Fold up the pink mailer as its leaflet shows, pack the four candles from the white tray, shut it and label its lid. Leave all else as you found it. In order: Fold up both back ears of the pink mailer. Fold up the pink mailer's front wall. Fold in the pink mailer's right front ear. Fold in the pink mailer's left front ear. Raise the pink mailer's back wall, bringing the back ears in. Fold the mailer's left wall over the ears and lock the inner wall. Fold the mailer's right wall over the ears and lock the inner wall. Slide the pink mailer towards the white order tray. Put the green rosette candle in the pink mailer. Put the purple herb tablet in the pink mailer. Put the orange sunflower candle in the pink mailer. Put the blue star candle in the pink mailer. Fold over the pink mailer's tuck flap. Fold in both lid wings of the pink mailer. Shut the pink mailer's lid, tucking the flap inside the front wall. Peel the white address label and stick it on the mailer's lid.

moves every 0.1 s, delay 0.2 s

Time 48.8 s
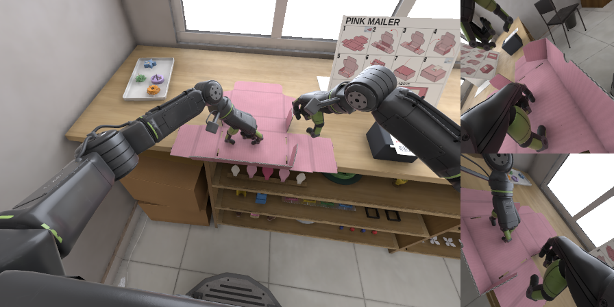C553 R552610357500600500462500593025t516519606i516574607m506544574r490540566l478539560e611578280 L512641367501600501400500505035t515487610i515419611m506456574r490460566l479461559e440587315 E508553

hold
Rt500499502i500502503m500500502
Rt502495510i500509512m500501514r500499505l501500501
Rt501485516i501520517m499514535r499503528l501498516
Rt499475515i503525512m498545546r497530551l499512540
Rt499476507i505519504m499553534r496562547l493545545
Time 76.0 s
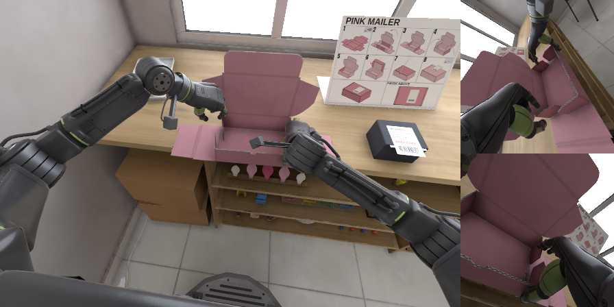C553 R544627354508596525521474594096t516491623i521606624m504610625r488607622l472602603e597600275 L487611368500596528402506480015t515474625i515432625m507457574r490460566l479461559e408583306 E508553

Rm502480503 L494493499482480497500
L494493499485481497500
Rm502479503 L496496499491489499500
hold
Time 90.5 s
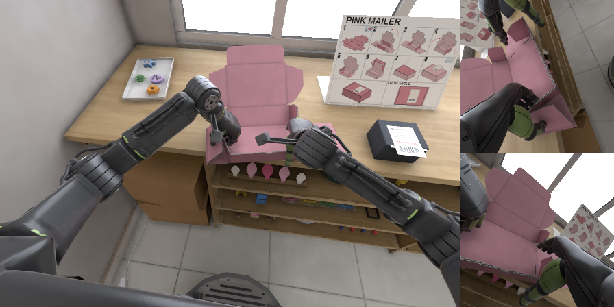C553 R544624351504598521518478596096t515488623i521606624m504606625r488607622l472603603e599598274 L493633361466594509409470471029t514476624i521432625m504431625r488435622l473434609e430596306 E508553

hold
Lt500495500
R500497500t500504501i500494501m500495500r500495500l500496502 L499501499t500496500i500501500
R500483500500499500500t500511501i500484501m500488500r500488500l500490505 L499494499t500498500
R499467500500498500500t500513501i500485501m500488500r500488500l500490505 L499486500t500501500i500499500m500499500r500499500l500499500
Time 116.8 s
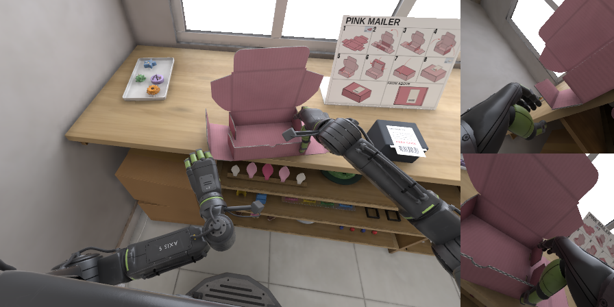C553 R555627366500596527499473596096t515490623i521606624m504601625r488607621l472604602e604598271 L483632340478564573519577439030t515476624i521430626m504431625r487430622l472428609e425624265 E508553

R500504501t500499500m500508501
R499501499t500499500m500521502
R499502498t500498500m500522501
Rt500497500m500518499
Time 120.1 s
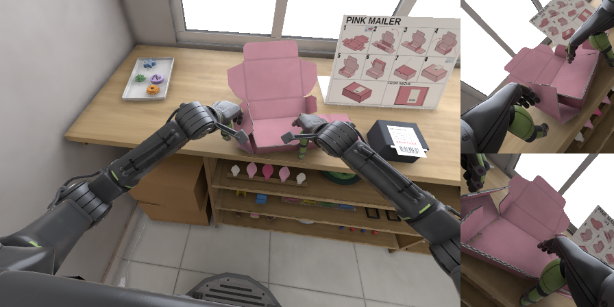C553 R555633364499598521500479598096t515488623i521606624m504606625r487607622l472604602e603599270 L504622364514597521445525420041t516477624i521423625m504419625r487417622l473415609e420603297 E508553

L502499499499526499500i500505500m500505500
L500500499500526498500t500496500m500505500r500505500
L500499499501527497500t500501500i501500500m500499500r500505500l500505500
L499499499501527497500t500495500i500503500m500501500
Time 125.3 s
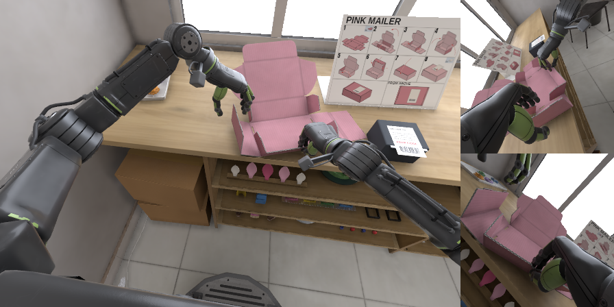C553 R556629355494594535483465592000t516533622i523546624m505547623r488548621l472549610e612597257 L502604366500600500402500483054t515488624i521419625m504418626r487418622l473416610e425576316 E508553

hold
R494500496500502500500
R485500492500504500500
R478500489500505500500
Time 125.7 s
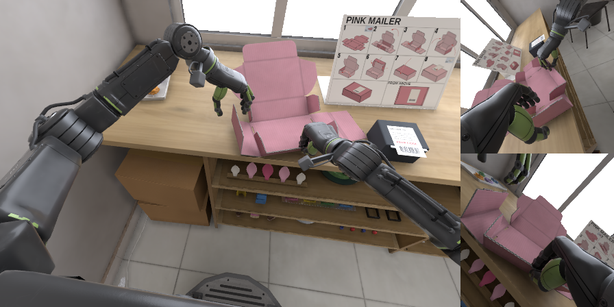C553 R556629355494594535484465592000t516532623i520545624m504546624r488547622l472548610e612598257 L502604366500600500402500483054t515488624i521419625m504418626r487418622l473416610e425576316 E508553

R476500488500506500500
R477500488500506500500
R477500488500506500500e482513506
R477500489500506500500
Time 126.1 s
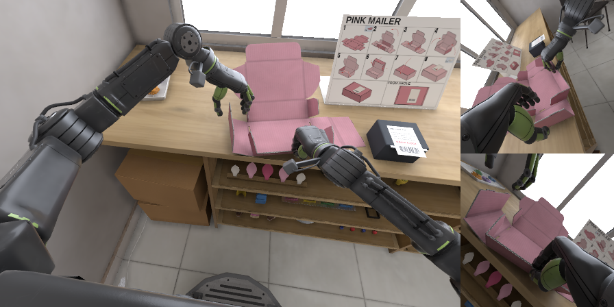C553 R548630350497593535491464593000t515533623i520546624m504546624r488547622l472548610e605605258 L502604366500600500402500483054t515488624i521419625m504418626r487418622l473416610e425576316 E508553

R477499489500506500500
R477499489499506500500
R478499489500506500500
R478499489500506500500
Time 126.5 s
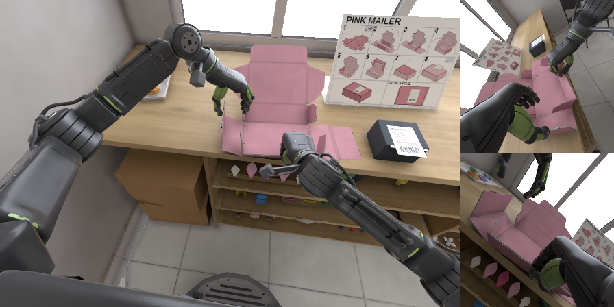C553 R538630346500593536500464593000t516533623i520546624m504545624r488547622l472548610e596610260 L502604366500600500402500483054t515488624i521419625m504418626r487418622l473416610e425575316 E508553

R477499489500506500500
R477499489500506500500
R478500489500506500500e476508506
R484500492500505500500t500518494i500487494m501496498
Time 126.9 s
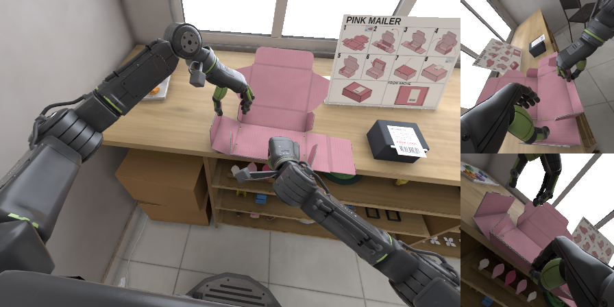C553 R528629341503593535509464593000t516533623i520546624m504545624r488547622l472548610e585616261 L502604366500600500402500483054t515488624i521419625m504418626r487418622l473416610e425575316 E508553

hold
R499499499
hold
hold
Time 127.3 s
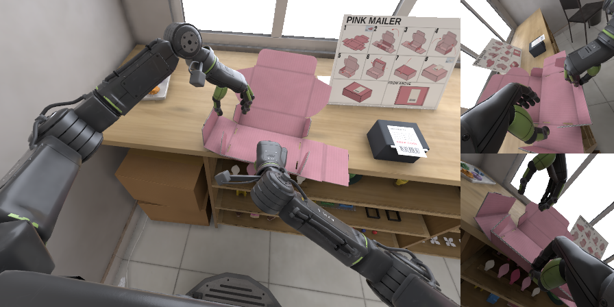C553 R523629339506593535514464592000t516533623i519546624m505545624r488547622l472548610e580617263 L502604366500600500402500483054t515488624i521419625m504418626r487418622l473416610e425575316 E508553

hold
hold
R501500499
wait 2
R501500499t500513496i500491496m500497498
Rt500504499i500497499m500499499
Rt500499500i500501500m500501500r500501500l500501500
Rt500497500i500507502m500504500r500504500l500504500
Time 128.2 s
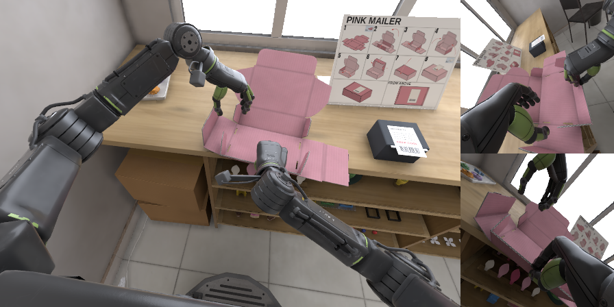C553 R523629339505593535514464592000t516532623i518546624m505545624r488547622l472548610e581617263 L503604366500600500402500483054t515488624i521419625m504418626r487418622l473416610e425575316 E508553

Rt500495500i500506501m500508501r500507500l499506500
Rt499486500i500526501m500522501r500520501l499522500
Rt499489500i501523500m500519501r500516501l499517500
Rt499497501i502515500m499514501r500510499l501511500
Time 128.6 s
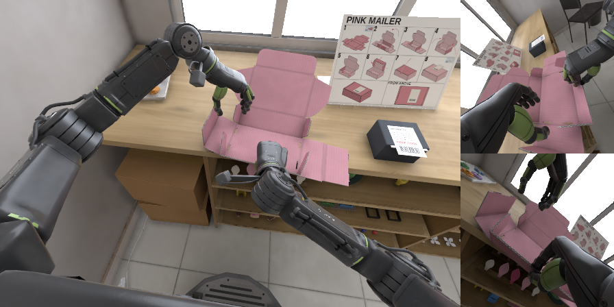C553 R524630339505594535514465592015t516525624i519554626m505555625r488556622l471557610e581617262 L502604366500600500402500483054t515488624i521419625m504418626r487418622l473416610e425575316 E508553

Rt500505500i502505499r500506499l501505499
Rt500505500i501500500
Rt500503500
hold
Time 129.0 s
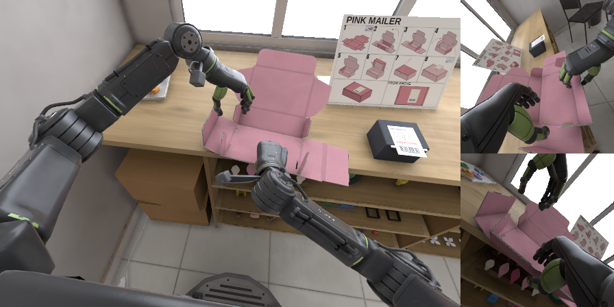C553 R523630339505593535514465592031t515523624i521569625m504569626r488569622l472570609e581617262 L503604366500600500402500483054t515488624i521419625m504418626r487418622l473416610e425575316 E508553

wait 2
R500496498t500493500i500507500m500508500r500507500l500508500
R499484494t500488500i500512500m500512500r500511500l501510500
R499473492499498500500r500510500
R503472495498495500500r500506500l501505500
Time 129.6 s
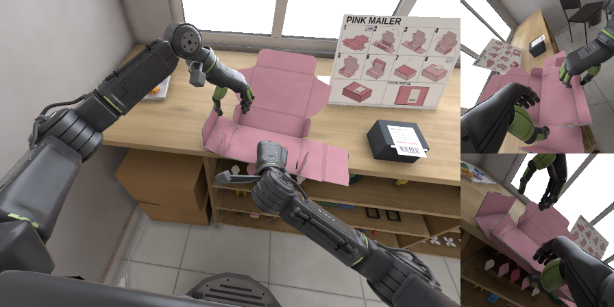C553 R523628338505593535514465592038t515521624i521573625m504573626r488574622l472576609e580617263 L502604366500600500402500483054t515488624i521419625m504418626r487418622l473416610e425575316 E508553

R509475500496492499500l500503500
R515480506494487499500
R520483512493483499500e532477510
R525484516492480499500
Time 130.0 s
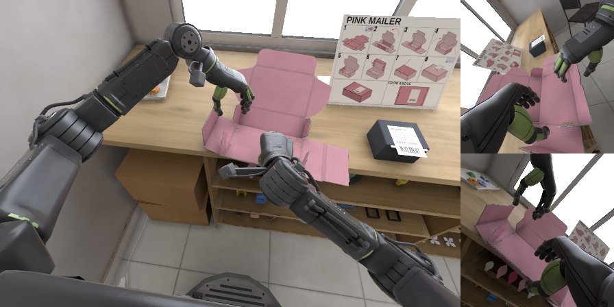C553 R525617337503595531504469595054t515512624i521581625m504581626r488582622l473583609e585613267 L503604366500600500402500483054t515488624i521419625m504418626r487418622l473416610e425575316 E508553

R527485518491479499500
R526487518491479500500
R523487516492481500500
R513491509495488500500
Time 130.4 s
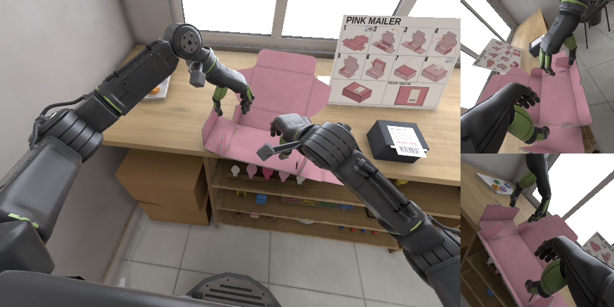C553 R536611345497598519475481595054t515512624i521581625m504581626r488582622l473583609e599600271 L502604366500600500402500483054t515488624i521419625m504418626r487418622l473416610e425576316 E508553

hold
hold
hold
hold
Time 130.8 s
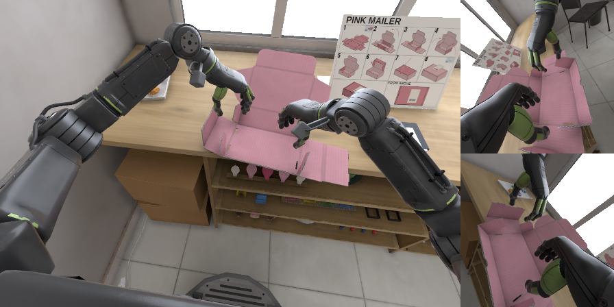C553 R540609348495599512461487591054t515512624i521581625m504581626r488582622l473583609e602596272 L502604366500600500402500483054t515488624i521419625m504418626r487418622l473416610e425576315 E508553

hold
R499499499
hold
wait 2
B501504494
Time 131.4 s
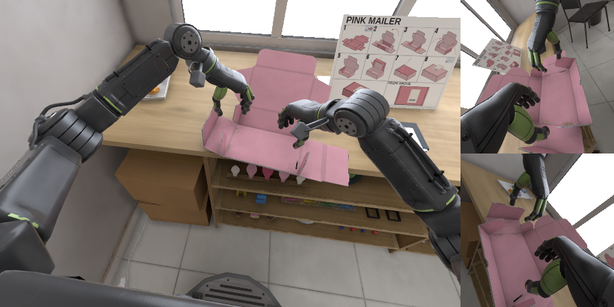C553 R540609348495599512461487591054t515512624i521581625m504581626r488582622l473583609e602596273 L502604366500600500402500483054t515488624i521419625m504418626r487418622l473416610e425576316 E508553

B503512479
B507521461
B509527452
B508527454
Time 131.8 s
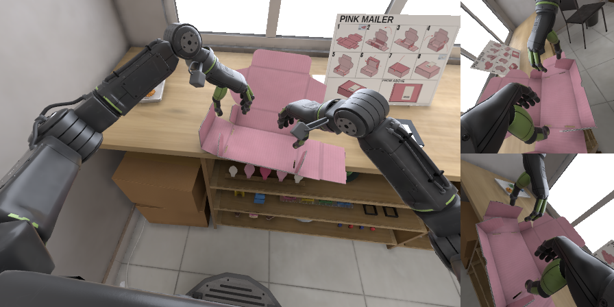C553 R540609348495599512461487591054t515512624i521581625m504581626r488582622l473583609e601596274 L502604366500600500402500483054t515488624i521419625m504418626r487418622l473416610e424576316 E508553

B506520467
B503508485
hold
R505499497
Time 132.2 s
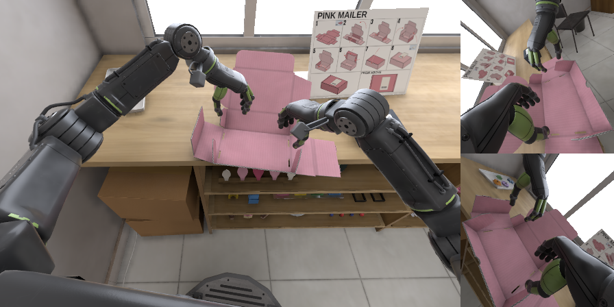C553 R541609347495599512461487591054t515512624i521581625m504581626r488582622l473583609e604596272 L503604365500600500402500483054t515488624i521419625m504418626r487418622l473416610e427575315 E508553

hold
hold
hold
hold
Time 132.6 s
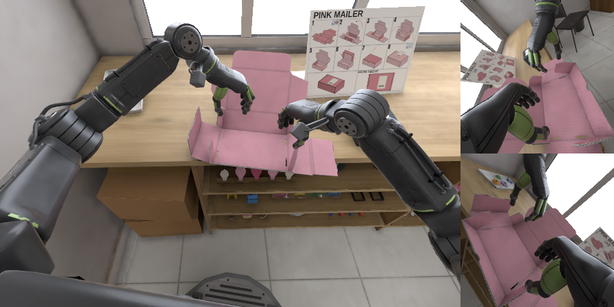C553 R540609348495599512461487591054t515512624i521581625m504581626r488582622l473583609e601596273 L502604366500600500402500483054t515488624i521419625m504418626r487418622l473416610e424576316 E508553

hold
hold
hold
Lt500503501i499496501m500505498r500501500
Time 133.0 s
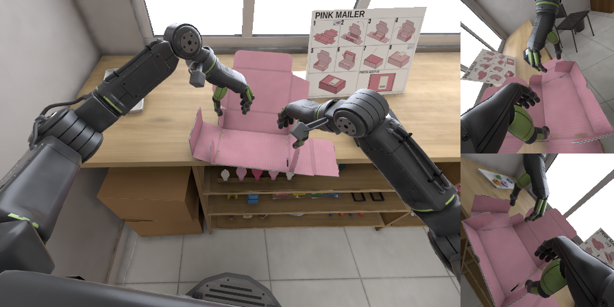C553 R540609348495599512461487591054t515512624i521581625m504581626r488582622l473583609e602596273 L502604366500600500402500483054t515488624i521419625m504418626r487418622l473416610e425576316 E508553

Lt500510501i498488501m500519489r500515495l501507500
Lt500518500i496481500m501532471r501535478l503527493
Lt500520498i495482498m502531458r502537458l506543473
Lt500514498i496489497m501516465r504523452l505534456
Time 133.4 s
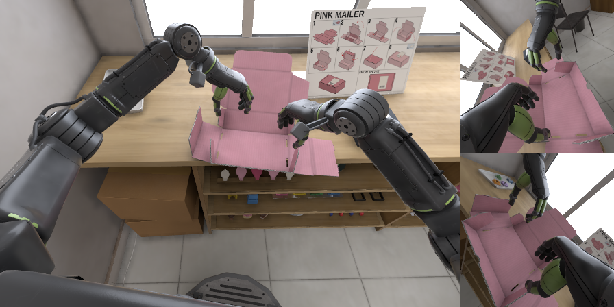C553 R540609348495599512461487591054t515512624i521581625m504581626r488582622l473583609e602596273 L502604366500600500402500483061t515498625i519406627m505439612r487437614l474427609e425576316 E508553

Li498495498m501505480l503516462
Lm501501492r500501487l500502479
Lm501501496r500500498l501500495
Lr500500499l501500498
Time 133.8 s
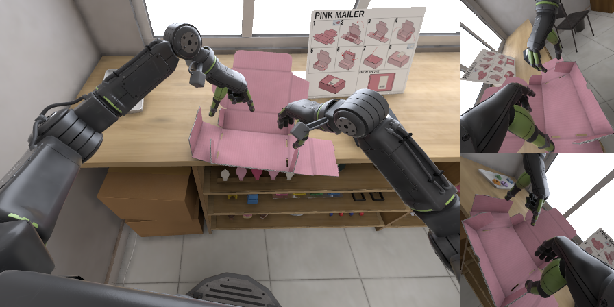C553 R540609348495599512461487591054t515512624i521581625m504581626r488582622l473583609e602596273 L502604366500600500402500483072t515512623i515395624m506456576r490460567l478462564e425576316 E508553

Lm500500499l501500498
hold
hold
Ll500499499
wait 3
R496500506499489499500 L484500512511497498500t500497501i500506502
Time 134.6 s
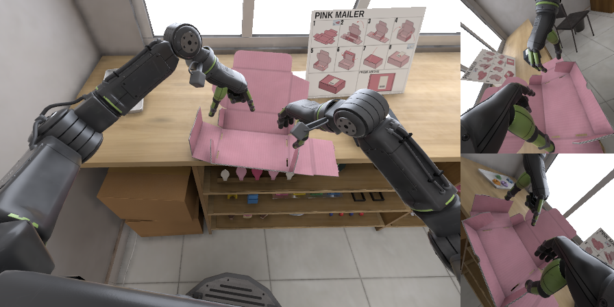C553 R540609348495599512461487591054t515512624i521581625m504581626r488582622l473583609e602596273 L502604366500600500402500483072t515512623i515394624m506456574r490460566l479461560e425576316 E508553

R493501512497478497500 L470501524521494496500t500489501i500518502
R491501515496475496500 L468502525521495496500t500489501
R490501515497475497500 L475502520518497497500t500488500i500511500
R491502514497475497500 L485503514514501499500t500489500i500509500
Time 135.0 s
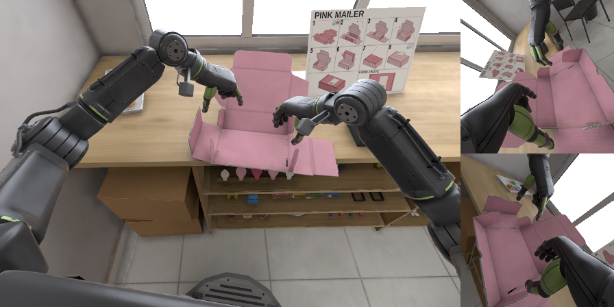C553 R538610352496600507439492579054t515512624i521581625m504581626r488582622l473583609e600592278 L493605375504597523403509478054t515502625i515410626m506456574r490460566l479461560e415579311 E508553

R492503513497475497500 L494504508510504501500t500488500i500511500
R491510512497476497500 L500504504507505502500t500487500i500510500
R490519509498478497500 L502504501504507502500t500489500i500512500
R488528506499482497500 L503504500503507503500t500490500i500506500
